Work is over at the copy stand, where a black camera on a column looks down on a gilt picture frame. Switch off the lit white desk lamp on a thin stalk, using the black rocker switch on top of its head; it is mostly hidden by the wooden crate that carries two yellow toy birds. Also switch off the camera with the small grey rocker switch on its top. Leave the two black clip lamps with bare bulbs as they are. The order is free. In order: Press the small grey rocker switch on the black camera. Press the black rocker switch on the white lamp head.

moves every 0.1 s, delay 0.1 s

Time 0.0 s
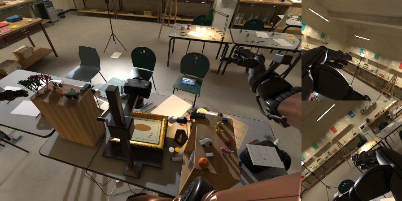C545 R559559353431500572572503569081t513490603i518589604m503590605r489590602e536525247 L432542299553510584576538448081t513510603i518411604m503411605r489410602e429541173

hold
Rt506503501i500503499m500501500
Rt531522501i501508497m500508499r500503499
Rt549548489i503521488m500521494r499511496
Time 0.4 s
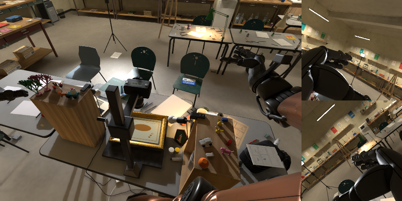C545 R559559353431500572572503569081t516491604i518590604m503590605r489590602e536525247 L432542299553510584576538448081t513510603i518411604m503411605r489410602e429541173

Rt543569472i504526481m500528489r497523487
Rt510575460i504523481m500525486r496526483
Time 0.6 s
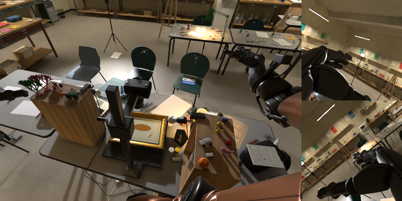C545 R559559353431500572572503569072t553519601i519603598m503604602r489597600e536525247 L432542299553510584576538448081t513510603i518411604m503411605r489410602e429541173

Rt489554469m500518487
Rt482529483i501504496m501508493r499508493
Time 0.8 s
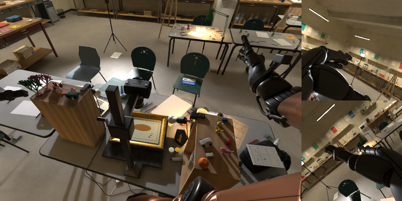C545 R559559353431500572572503569038t565567574i522616587m503621593r486615588e536525247 L432542299553510584576538448081t513510603i518411604m503411605r489410602e429541173

Rt491509495i499500500m500501499r500503497
Rt495496504i494480515m500481511r500492507
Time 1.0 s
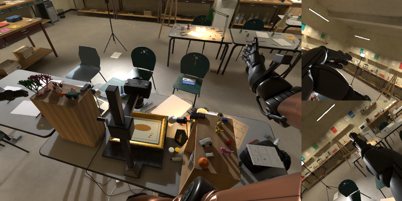C545 R559559353431500572572503569025t552584564i522617586m504626589r486619584e536525247 L432542299553510584576538448081t513510603i518411604m503411605r489410602e429541173

Rt493483510i492451523m500438512r502458517
Rt484471510i494434516m501417483r504424500
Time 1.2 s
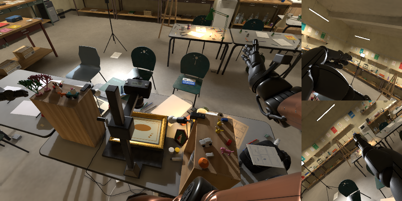C545 R559559353431500572572503569015t550582567i518606595m503614597r486615589e536525247 L432542299553510584576538448081t513510603i518411604m503411605r489410602e429541173

Rt475463501i498448505m502437464r505427467
Rt475468494i500471498m501471466r505457455
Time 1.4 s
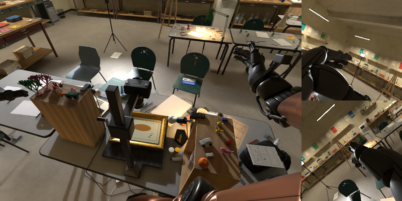C545 R559559353431500572572503569000t539565575i514562608m504550591r488559596e536525247 L432542299553510584576538448081t513510603i518411604m503411605r489410602e429541173

Rt484480494i501486497m501494485
Rt492490496m500498494
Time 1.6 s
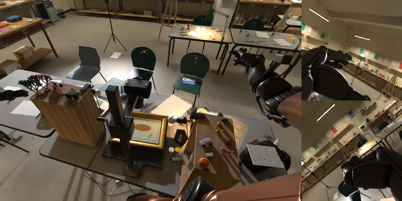C545 R559559353431500572572503569000t524544570i514546606m505538568r491534561e536525247 L432542299553510584576538448081t513510603i518411604m503411605r489410602e429541173

Rt497497499m500500495r500500497
R498501503500498499500t499499499
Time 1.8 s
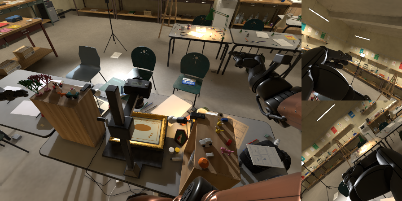C545 R559559353431500572572503569000t519539568i515541605m505537565r492533556e536525247 L432542299553510584576538448081t513510603i518411604m503411605r489410602e429541173

R494503507500496496500t499499499m500500498
R487506514500492493500
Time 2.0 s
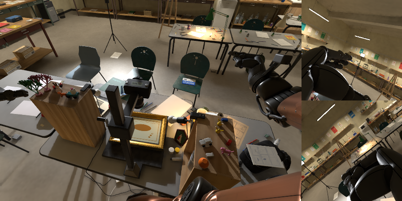C545 R559560354429501571571502571000t519538568i515541605m505537563r492534556e537525248 L432542299553510584576538448081t513510603i518411604m503411605r489410602e429541173

R481509521499489490500t499499500
R477512524499487488500
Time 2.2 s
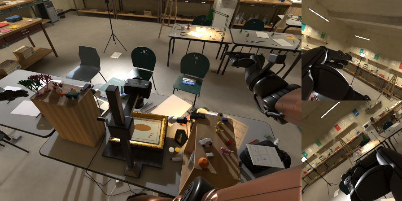C545 R555561357425505566566498575000t518538567i515540605m505537562r492534556e541524252 L432542299553510584576538448081t513510603i518411604m503411605r489410602e429541173

R475513524500486487500
R474513523501485488500
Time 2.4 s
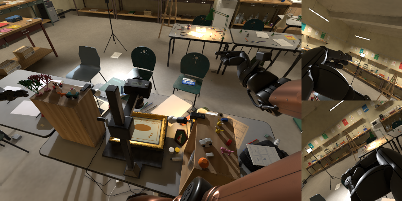C545 R549565362419513558557492582000t518537567i515540605m505537562r492534556e544525257 L432542299553510584576538448081t513510603i518411604m503411605r489410602e429541173

R474513522501486488500
R473514521502486488500
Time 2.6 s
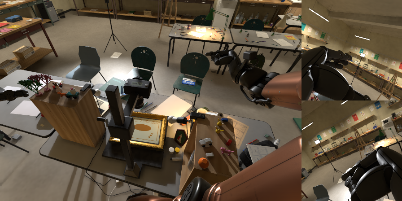C545 R543568366415520548546487588000t518537567i515540605m505537562r492534556e548526263 L432542299553510584576538448081t513510603i518411604m503411605r489410602e429541173

R472514520502486488500
R471515520503486488500
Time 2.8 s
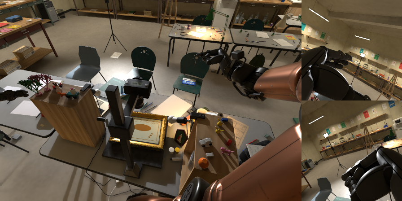C545 R537571370412527539535481592000t518537567i515540605m505537562r492534556e551527269 L432542299553510584576538448081t513510603i518411604m503411605r489410602e429541173

R470515520504487488500
R470515520504487488500
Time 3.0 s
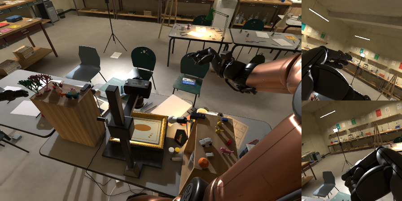C545 R531575374411534531524476594000t518537567i515540605m505537562r492534556e554528275 L432542299553510584576538448081t513510603i518411604m503411605r489410602e429541173

R469515520504487487500
R468515519505488487500
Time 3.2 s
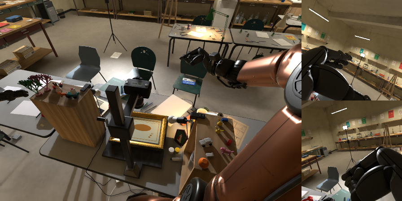C545 R524578378412541523512471595000t518537567i515540605m505537562r492534556e556531281 L432542299553510584576538448081t513510603i518411604m503411605r489410602e429541173

R467515519506488487500
R466515519507488487500
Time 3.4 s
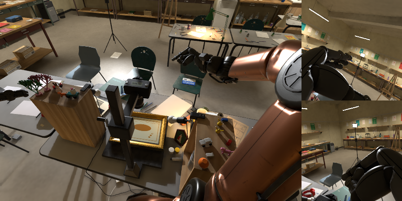C545 R517582382415549517500467594000t518537567i515540605m505537562r492534556e557533287 L432542299553510584576538448081t513510603i518411604m503411605r489410602e429541173

R465514519508489488500
R465515519508490487500
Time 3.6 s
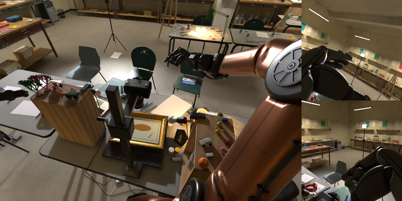C545 R509585386418556512488462592000t518537567i515540605m505537562r492534556e558536293 L432542299553510584576538448081t513510603i518411604m503411605r489410602e429541173

R466516518509490487500
R466517518509490487500
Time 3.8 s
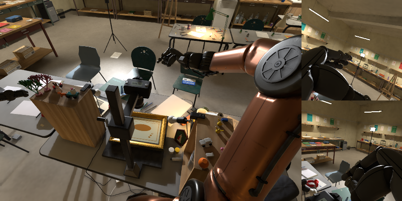C545 R502589390423563510477458588000t518537567i515540605m505537562r492534556e557539299 L432542299553510584576538448081t513510603i518411604m503411605r489410602e429541173

R466518517509490487500
R467519516510491487500
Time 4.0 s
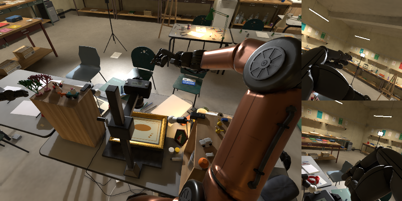C545 R494593394429570509466455582000t518537567i515540605m505537562r492534556e555543306 L432542299553510584576538448081t513510603i518411604m503411605r489410602e429541173

R467521515510492487500
R467522514510492487500
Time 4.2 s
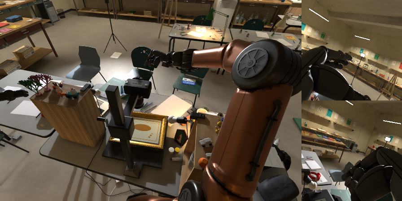C545 R487598397435576510456452576000t518537567i515540605m505537562r492534556e553546311 L432542299553510584576538448081t513510603i518411604m503411605r489410602e429541173

R468522514510492486500
R469523513510492486500
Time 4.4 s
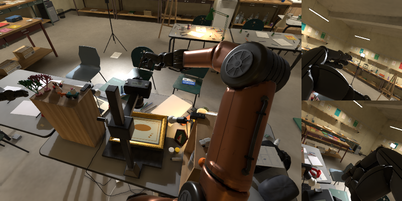C545 R480603400442581512446451569000t518537567i515540605m505537562r492534556e549550316 L432542299553510584576538448081t513510603i518411604m503411605r489410602e429541173

R470524511510492486500
R473523509509493487500
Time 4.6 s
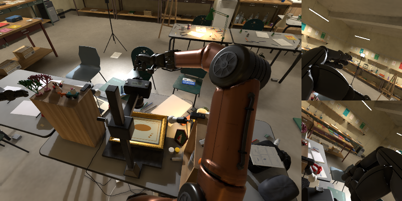C545 R474608403450585515437453562000t518537567i515540605m505537562r492534556e544553320 L432542299553510584576538448081t513510603i518411604m503411605r489410602e429541173

R477520507509494488500
R482516505507495491500
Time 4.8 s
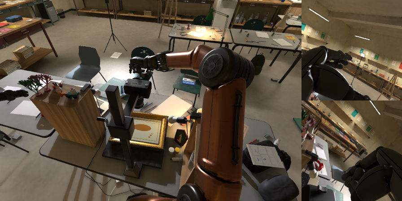C545 R468613405458589518430455555000t518537567i515540605m505537562r492534556e540556323 L432542299553510584576538448081t513510603i518411604m503411605r489410602e429541173

R488511503505497493500
R494505502
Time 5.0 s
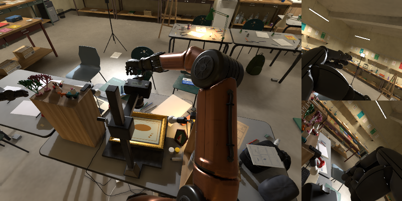C545 R465617406463590522425457550000t518537567i515540605m505537562r492534556e537557325 L432542299553510584576538448081t513510603i518411604m503411605r489410602e429541173

R499502500501500499500
hold
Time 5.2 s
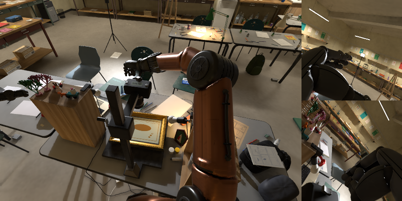C545 R464617407464591523424458549000t518537567i515540605m505537562r492534556e537557325 L432542299553510584576538448081t513510603i518411604m503411605r489410602e429541173

hold
R500499500
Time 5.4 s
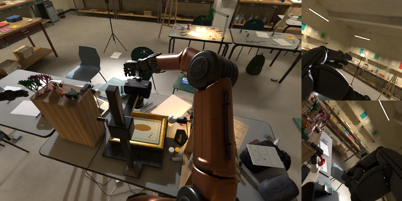C545 R464617406464591523424458549000t518537567i515540605m505537562r492534556e537557325 L432542299553510584576538448081t513510603i518411604m503411605r489410602e429541173

R499501500
R499503500
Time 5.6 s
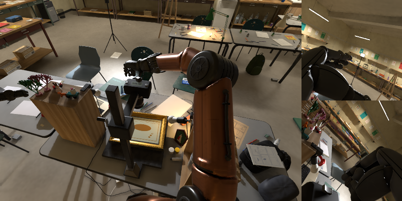C545 R464617406464591523424458549000t518537567i515540605m505537562r492534556e537558325 L432542299553510584576538448081t513510603i518411604m503411605r489410602e429541173

R500504500
R500504500
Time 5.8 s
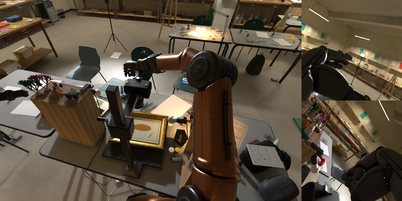C545 R464618406464591523424458549000t518537567i515540605m505537562r492534556e537558325 L432542299553510584576538448081t513510603i518411604m503411605r489410602e429541173

R499505499
R499505499
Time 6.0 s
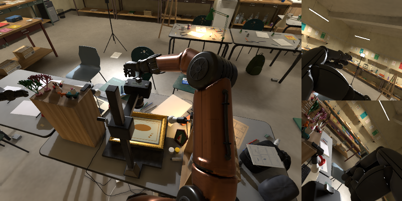C545 R464619406464591523424458549000t518537567i515540605m505537562r492534556e537559326 L432542299553510584576538448081t513510603i518411604m503411605r489410602e429541173

R500505500
R500505500
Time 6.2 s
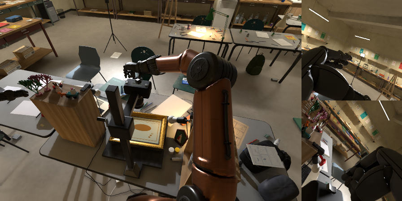C545 R464621406464591523424458549000t518537567i515540605m505537562r492534556e537559326 L432542299553510584576538448081t513510603i518411604m503411605r489410602e429541173

R499505500
R499504500
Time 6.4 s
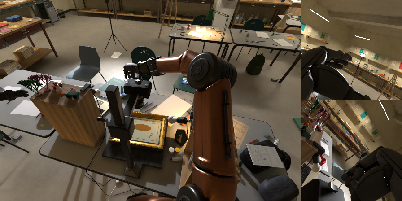C545 R464622406464591523424458549000t518537567i515540605m505537562r492534556e537560327 L432542299553510584576538448081t513510603i518411604m503411605r489410602e429541173

R500504500
R500505500
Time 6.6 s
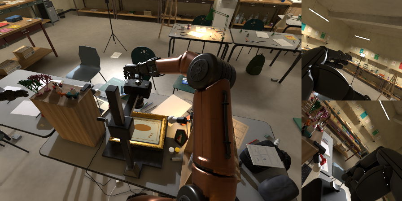C545 R463623406464591523424458549000t518537567i515540605m505537562r492534556e538561327 L432542299553510584576538448081t513510603i518411604m503411605r489410602e429541173

R500505500
R500504500
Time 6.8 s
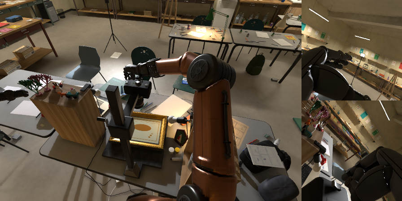C545 R463624406464591523424458549000t518537567i515540605m505537562r492534556e538562328 L432542299553510584576538448081t513510603i518411604m503411605r489410602e429541173

R500504499
R500505499
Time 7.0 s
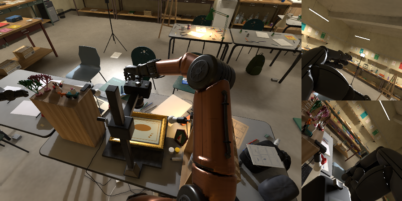C545 R463625406464591523424458549000t518537567i515540605m505537562r492534556e538562328 L432542299553510584576538448081t513510603i518411604m503411605r489410602e429541173

R500505499
R500505499
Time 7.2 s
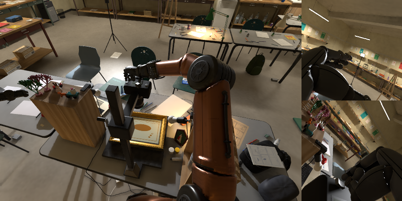C545 R463626406464591523424458549000t518537567i515540605m505537562r492534556e539563328 L432542299553510584576538448081t513510603i518411604m503411605r489410602e429541173

R500504499
R500504499
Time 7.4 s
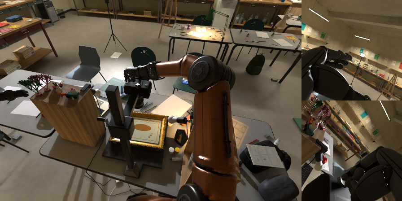C545 R463627406464591523424458549000t518537567i515540605m505537562r492534556e539564329 L432542299553510584576538448081t513510603i518411604m503411605r489410602e429541173

R500503499
R500504499
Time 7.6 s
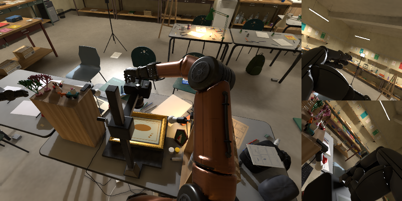C545 R463628406464591523424458549000t518537567i515540605m505537562r492534556e539564329 L432542299553510584576538448081t513510603i518411604m503411605r489410602e429541173

R500504499
R500500500i499500500
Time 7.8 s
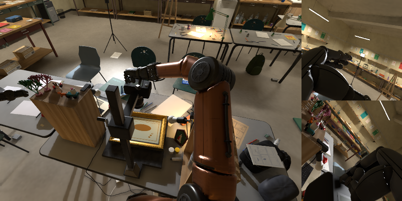C545 R463628406464590523424457549000t518537567i515541605m505537562r492534556e540564329 L432542299553510584576538448081t513510603i518411604m503411605r489410602e429541173

hold
Ri500498499
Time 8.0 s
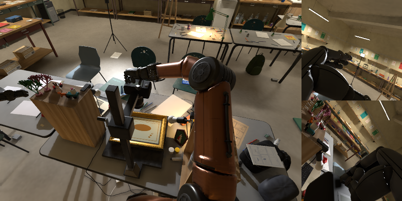C545 R463628406464591523424458549000t518537567i514541605m505537562r492534556e539564329 L432542299553510584576538448081t513510603i518411604m503411605r489410602e428541173

Ri500499500
hold
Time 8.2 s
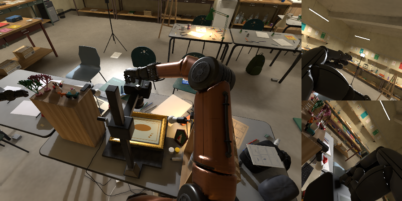C545 R463628406464591523424458549000t518537567i514540605m505537562r492534556e540564329 L432542299553510584576538448081t513510603i518411604m503411605r489410602e429541173

Ri500498499
Ri500499500
R500495500i500499500
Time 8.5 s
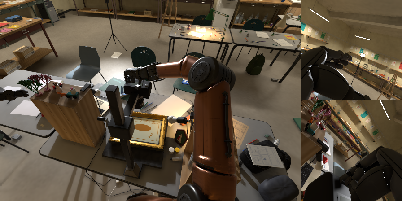C545 R463628406464591523424458549000t518537567i515539604m505537562r492534556e539564329 L432542299553510584576538448081t513510603i518411604m503411605r489410602e429541173

R500489500i500498499
R500484500i500501500
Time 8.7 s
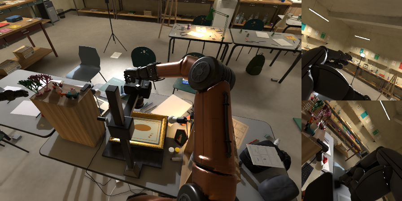C545 R463627406464591523424458549000t518537567i515540604m505537562r492534556e539563328 L432542299553510584576538448081t513510603i518411604m503411605r489410602e429541173

R500483499
R500487500i500501501
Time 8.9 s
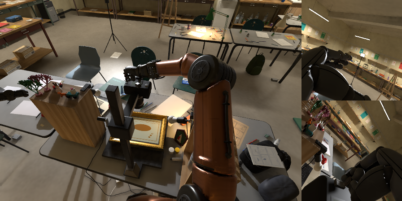C545 R463623406464591523424458549000t518537567i515538604m505537562r492534556e538560327 L432542299553510584576538448081t513510603i518411604m503411605r489410602e429541173

hold
Ri500501500
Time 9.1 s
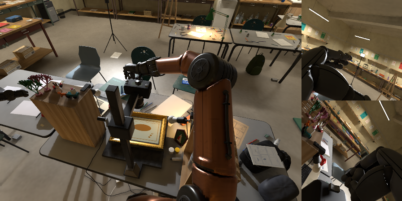C545 R463621406464591523424458549000t518537568i515538604m505537562r492534556e537560326 L432542299553510584576538448081t513510603i518411604m503411605r489410602e429541173

Ri499502501
hold
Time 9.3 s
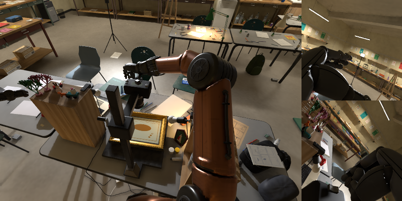C545 R463621406464591523424458549000t518537568i515539604m505537562r492534556e537560326 L432542299553510584576538448081t513510603i518411604m503411605r489410602e429541173

R502498500501502499500i500501500
R505495501501505498500
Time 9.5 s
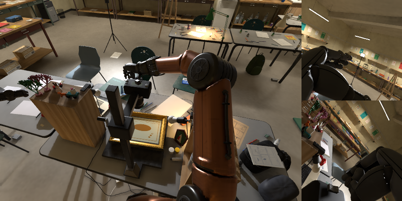C545 R463621406465591523424458549000t518537568i514541605m505537562r492534556e538559326 L432542299553510584576538448081t513510603i518411604m503411605r489410602e429541173

R511493503502510496500
R516491504503514495500i500498500
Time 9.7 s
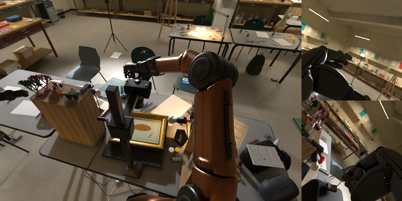C545 R465620407468591526426459553000t518537568i515540604m505537562r492534556e538557324 L432542299553510584576538448081t513510603i518411604m503411605r489410602e429541173

R522492504502517495500
R527495505501518495500
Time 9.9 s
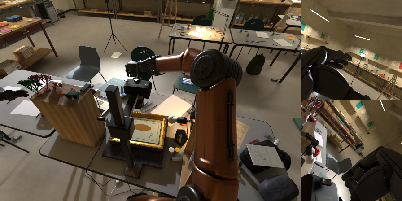C545 R469618408475591531431460560000t518537568i515540604m505537562r492534556e540554322 L432542299553510584576538448081t513510603i518411604m503411605r489410602e429541173

R531499505500518495500i500501500
R534503505499518496500i500502501
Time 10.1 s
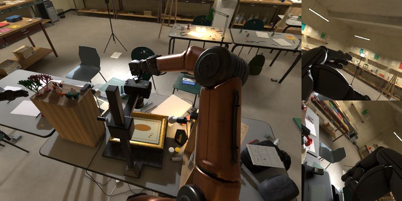C545 R475617409482592535438462569000t518537568i515538604m505537562r492534556e541552320 L432542299553510584576538448081t513510603i518411604m503411605r489410602e429541173

R536506505499518497500
R540509506498519498500e510499497
